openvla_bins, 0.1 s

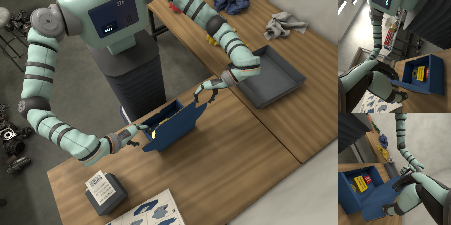R -99 93 699, 45 37 81, 63 -78 1, 45, tips 13 11 104, 18 68 105, 3 69 105. L 138 -49 753, -20 72 66, 98 11 17, 42, tips 13 -12 105, 18 -67 105, 3 -67 105. Base. Camera 1710, -6 -45 -89

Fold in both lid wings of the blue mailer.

128 129 126 124 124 115 135 127 126 128 128 128 128 128 128 128 128 128 128 128 128 128 134 128 128 128 128 128 128 128 128 128 128 128 128
